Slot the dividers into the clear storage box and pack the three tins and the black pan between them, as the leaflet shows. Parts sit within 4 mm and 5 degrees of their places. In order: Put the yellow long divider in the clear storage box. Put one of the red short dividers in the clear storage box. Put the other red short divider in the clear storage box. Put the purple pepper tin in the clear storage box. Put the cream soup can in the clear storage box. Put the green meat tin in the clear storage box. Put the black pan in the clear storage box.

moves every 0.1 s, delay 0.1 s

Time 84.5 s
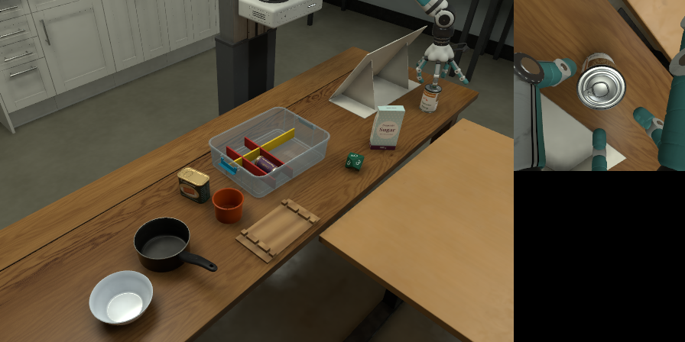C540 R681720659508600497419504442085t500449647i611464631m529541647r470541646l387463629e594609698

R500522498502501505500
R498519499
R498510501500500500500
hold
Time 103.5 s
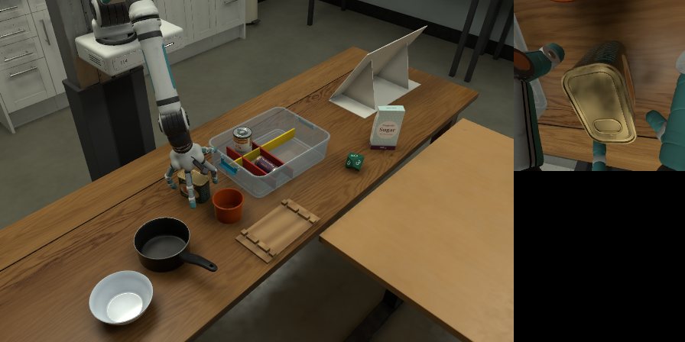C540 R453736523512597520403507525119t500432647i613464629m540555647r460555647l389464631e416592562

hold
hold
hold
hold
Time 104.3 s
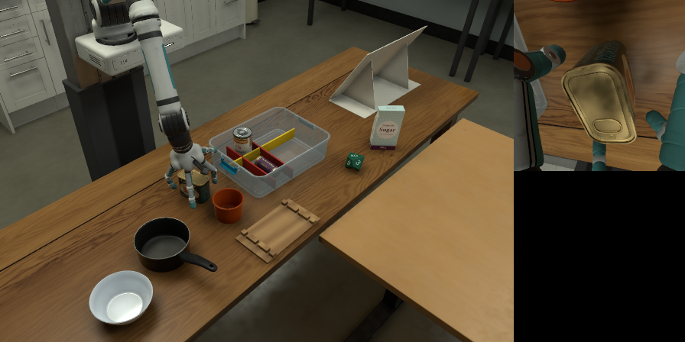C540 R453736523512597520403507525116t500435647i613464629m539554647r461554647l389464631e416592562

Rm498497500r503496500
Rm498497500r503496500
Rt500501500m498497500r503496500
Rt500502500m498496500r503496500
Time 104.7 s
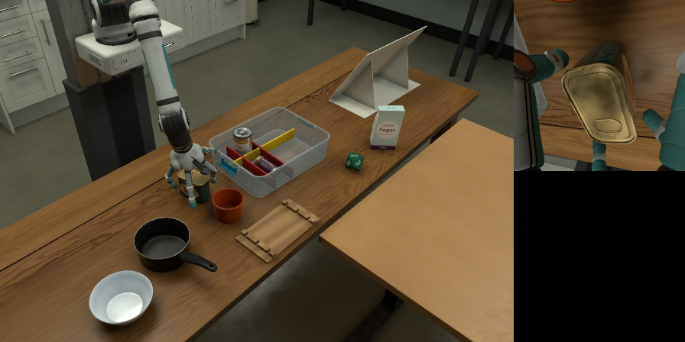C540 R453736523512597520403507525107t500438647i613464629m537551647r464549647l389464631e416592562

Rt500503500m498496500r503496500
R499499501500501500500t500504500m497496500r503496500
Rt500504500m497496500r503496500
Rt500505500m497496500r503496500
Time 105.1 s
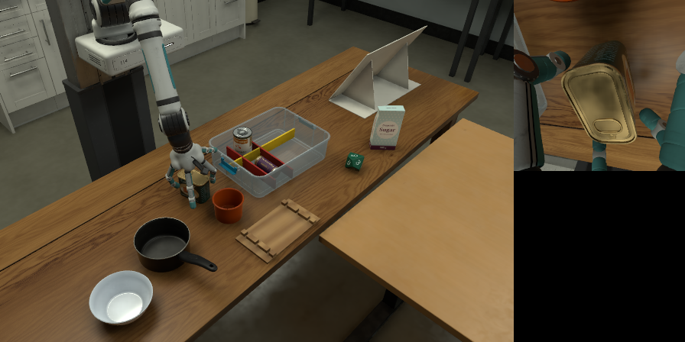C540 R453736523513597520404507526099t500441647i613464629m534547647r468545647l389464631e416592562

R500499500t500500499m497496500r500500499
Rt500499500m497496500
Rm497496500
Rt500505500m498497499r502496500l499500499
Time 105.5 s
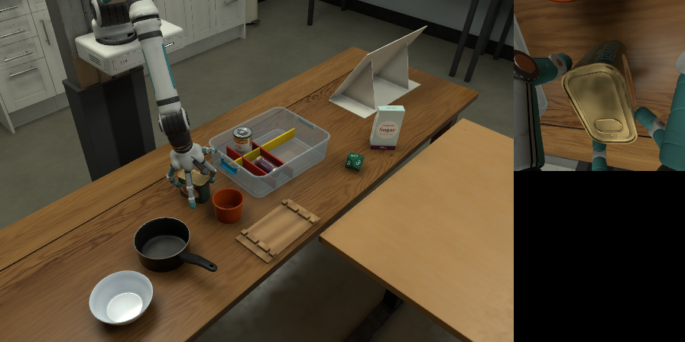C540 R453736523513597520404507526094t500443646i613464629m531543647r468545646l389464631e416592562

Rt500515498i497501503m493491498r507490499l501501501
Rt500523496i494502505m489485496r512484497l504501504
Rt500523495i494502505m487484495r514483496l506502505
Rt500523495i494502505m485483495r516480495l507502505
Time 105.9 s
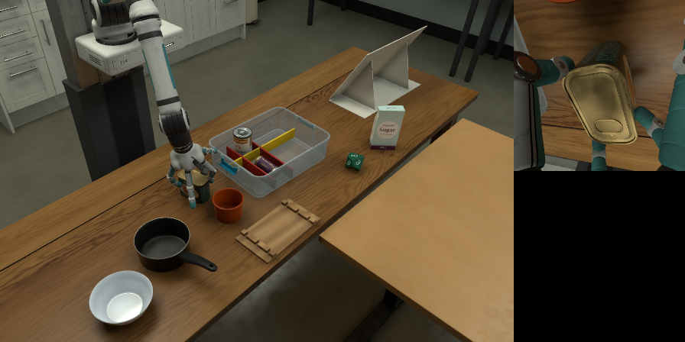C540 R453736523512597520404507526089t500447646i610464632m530540646r468543646l391465633e416592562

Ri494502505l506502504
Ri494502505l506502504
Ri494502504m484485495l506502504
Rl507502504
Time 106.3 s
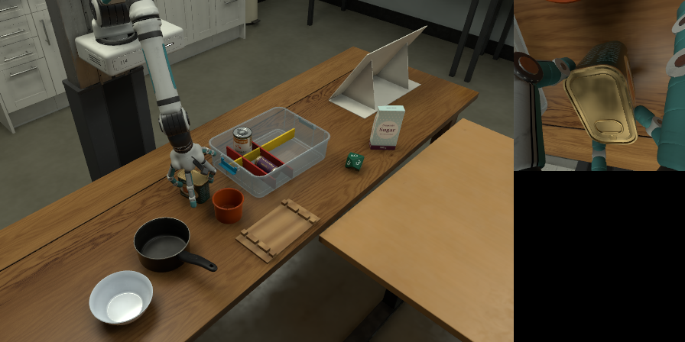C540 R453736523512597520404507526087t500448646i603467638m530539646r468543646l399467639e416592562

Rl506502504
Ri496501502m484486495l505502503
Ri495502503m483486495r517481495l504501502
hold
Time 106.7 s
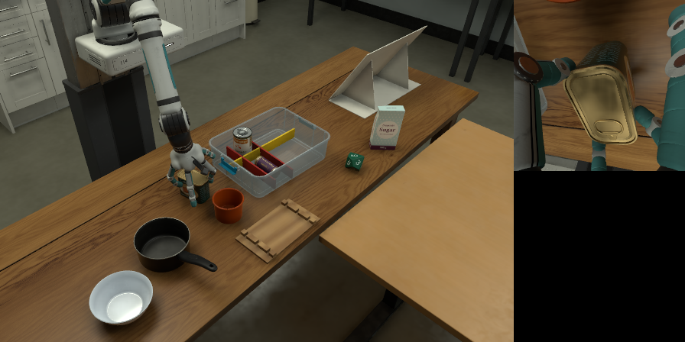C540 R453736523512597520404507526087t500448646i598468641m530539646r468543646l406469643e416592562

Ri495501502r518481494
Rl502501501
Ri497501501m483486495
Ri498501501
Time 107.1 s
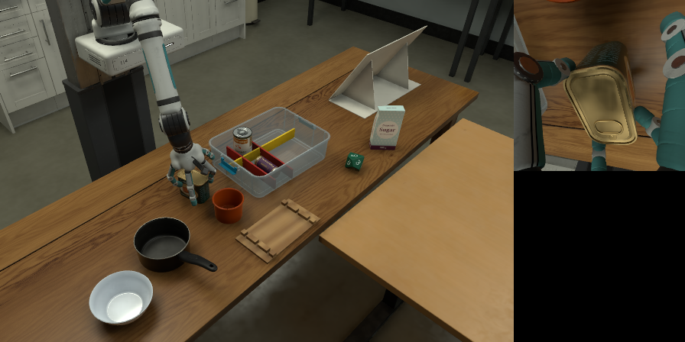C540 R453736523512597520404507526087t500448646i591470644m530539646r468543647l409470645e416592562

hold
hold
Rm482487495r519481494
hold
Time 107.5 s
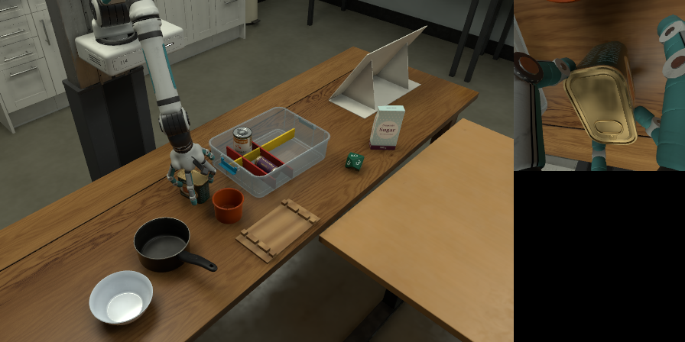C540 R453736523512597520404507526087t500448646i590471645m530539646r468543647l410471645e416592562

hold
hold
hold
R499497501m481487495r520482494
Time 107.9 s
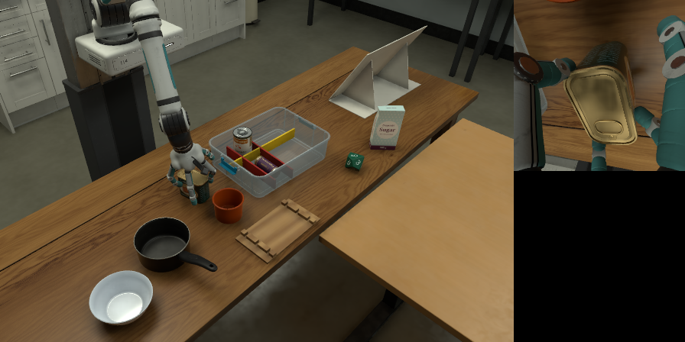C540 R453736523512597520404507526087t500448646i589471645m529540646r468543647l410471645e416592562

R499487501
R500473500500500499500
R501458500499496499500t500520495m480486494
R504450502498491499500
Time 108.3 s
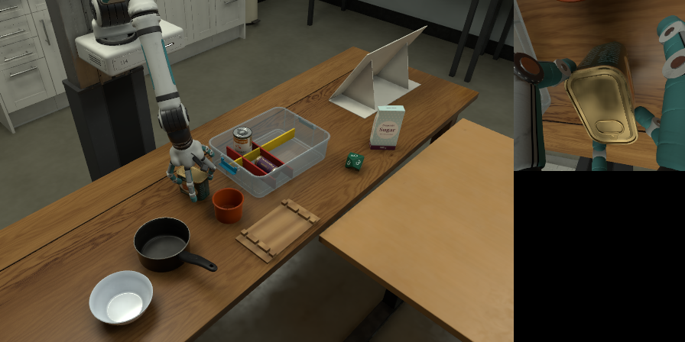C540 R453731523513597520404507526087t500449646i589471645m530540647r468544647l410471645e415588564

R509452504497482499500
R513460505496475499500m479487494
R515472505495472499500
R515480505495471499500
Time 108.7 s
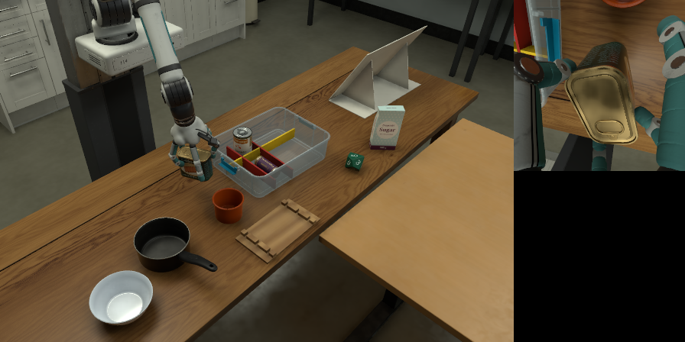C540 R457712524510598518400510502087t500449646i589471645m529540647r468544647l410471645e413578573

R514486506495471499500r521481493
R514488506496471499500
R514490506496472499500
R514491505496472500500
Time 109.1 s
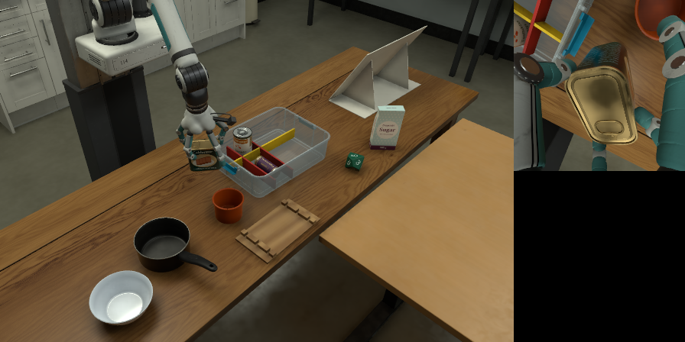C540 R463706527504599514409509459087t500449646i589471645m529541647r468544647l410471645e416575578

R514492505496471500500m478487494r522482493
R514493506497471500500
R514495506497472501500
R514496505497472501500
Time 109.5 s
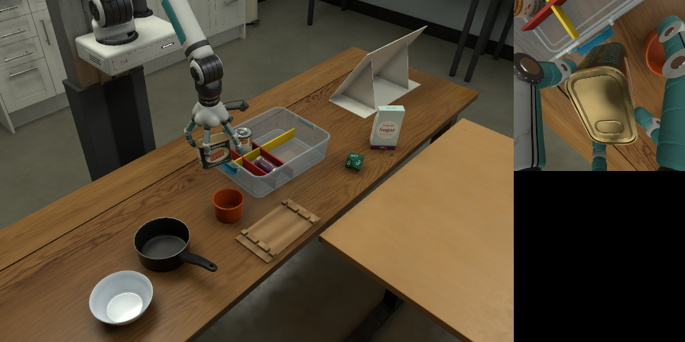C540 R469703529499600510435506425088t500450646i589471645m529541647r468544647l410471645e420574582

R514497505497471501500
R514497506498471501500
R514498506498471502500t500519495m478487493r523481492
R514499506498471502500
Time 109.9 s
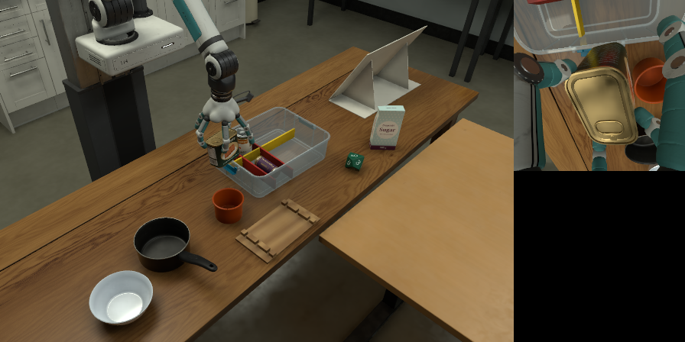C540 R476703531494600504472502404088t500450646i589471645m529541647r468544647l410471645e424575584

R514500506498471502500
R514500506498472502500
R514500505499472503500
R514500505499471504500m477487493r524481492
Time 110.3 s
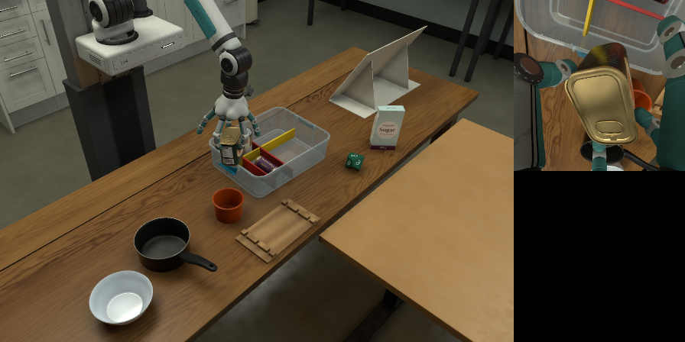C540 R482704533490599498515499401088t500450646i589471645m529541647r468544646l410471645e428577587

R514501506499471504500
R513502506499472504500
R513502505500472504500t500518496r524482493
R513502505500472505500
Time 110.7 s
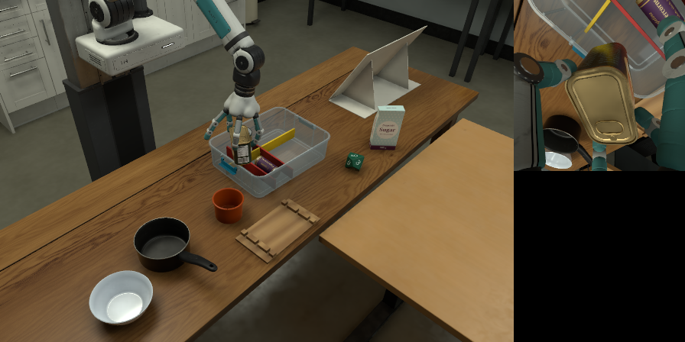C540 R488705535486599491554500416088t500450646i589471645m529541647r468545646l410471645e433579589

R512502505500475504500
R510501504500479504500r525482492
R507500503500484503500
R505500502500488502500
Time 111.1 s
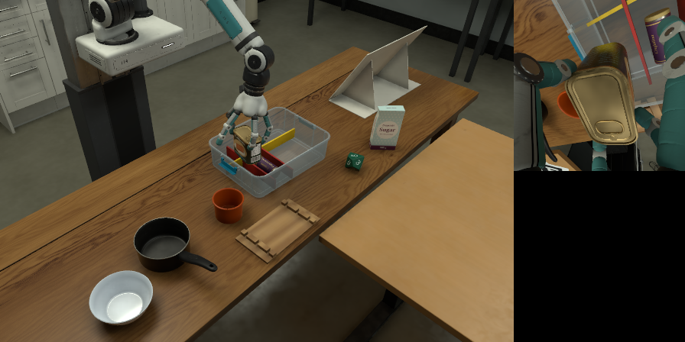C540 R494706537483598486581505442088t500450646i589471645m529541647r468545647l410471645e437582591

R503499502500493501500
R500498501m476487492r525483492
hold
hold
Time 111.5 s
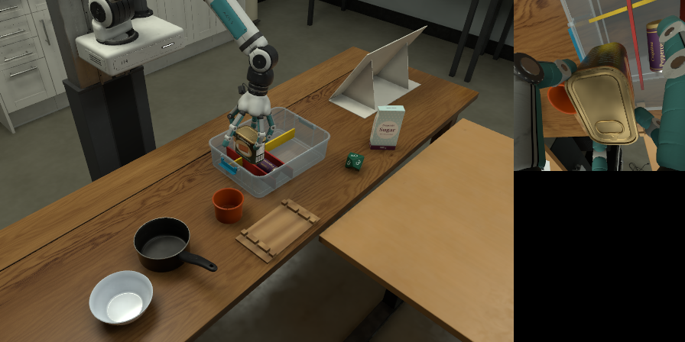C540 R496707538483597484587507452088t500450646i589471645m529541647r468545646l410471645e438583591

hold
hold
hold
R498498500
